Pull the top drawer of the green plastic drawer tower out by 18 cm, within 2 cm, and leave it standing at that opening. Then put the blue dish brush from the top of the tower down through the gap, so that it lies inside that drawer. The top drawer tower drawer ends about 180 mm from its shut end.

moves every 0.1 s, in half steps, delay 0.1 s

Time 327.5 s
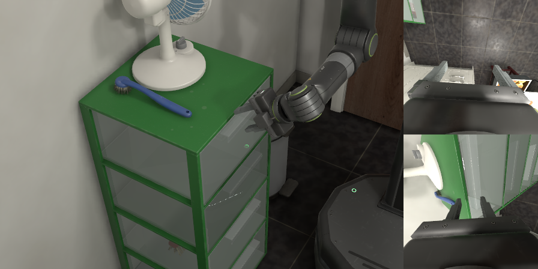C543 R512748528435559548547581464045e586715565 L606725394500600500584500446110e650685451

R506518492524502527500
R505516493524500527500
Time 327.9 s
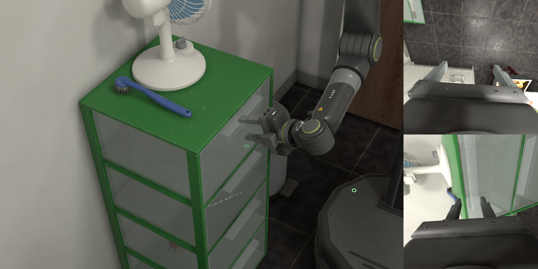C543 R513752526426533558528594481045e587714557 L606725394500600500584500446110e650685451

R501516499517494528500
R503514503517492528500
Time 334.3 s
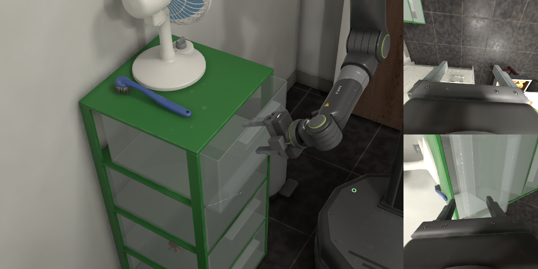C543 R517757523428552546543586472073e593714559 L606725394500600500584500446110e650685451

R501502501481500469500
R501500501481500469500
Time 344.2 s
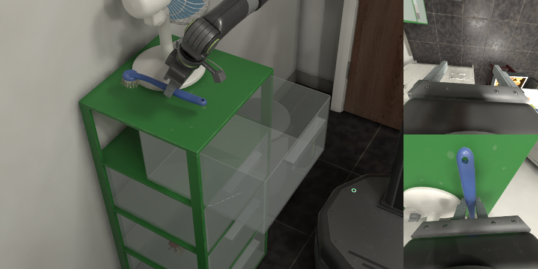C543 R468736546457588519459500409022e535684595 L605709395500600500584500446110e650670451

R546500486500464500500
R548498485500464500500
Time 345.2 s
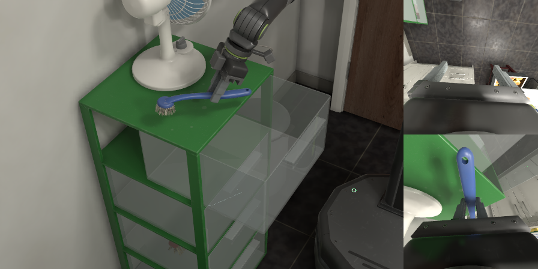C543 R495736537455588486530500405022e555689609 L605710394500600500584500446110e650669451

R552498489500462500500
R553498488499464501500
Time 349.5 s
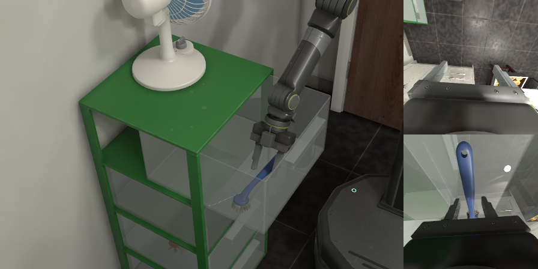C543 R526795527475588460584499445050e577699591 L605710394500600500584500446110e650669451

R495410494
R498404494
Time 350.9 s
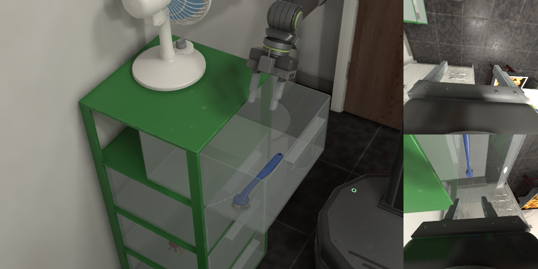C543 R524732524475588460584499445050e574693610 L605710394500600500584500446110e650669451

R503500500
hold
hold
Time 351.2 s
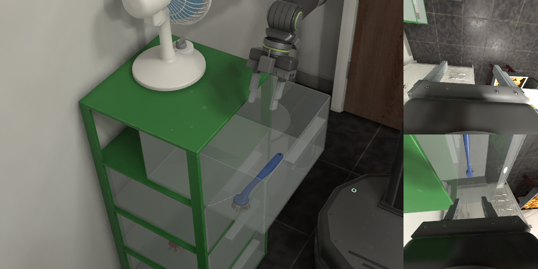C543 R524733524475588460584499445050e574693610 L605710394500600500584500446110e650669451

hold
hold
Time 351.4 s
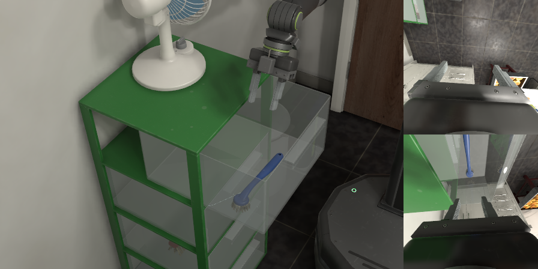C543 R524733524475588460584499445050e574693610 L605710394500600500584500446110e650669451

hold
hold
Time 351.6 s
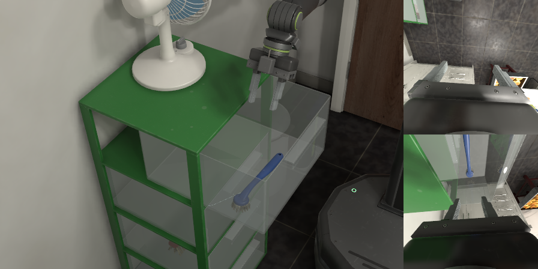C543 R524733524475588460584499445050e574693610 L605710394500600500584500446110e650669451

hold
hold
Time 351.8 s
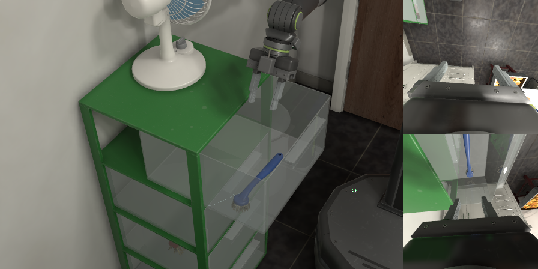C543 R524733524475588460584499445050e574693610 L605710394500600500584500446110e650669451

hold
hold
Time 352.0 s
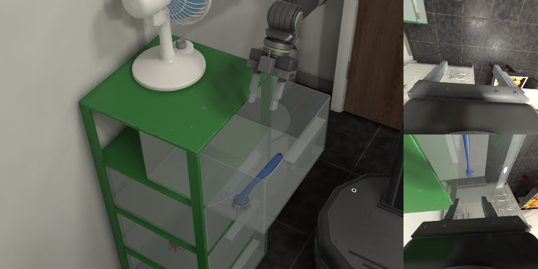C543 R524733524475588460584499445050e574693610 L605710394500600500584500446110e650669451

done
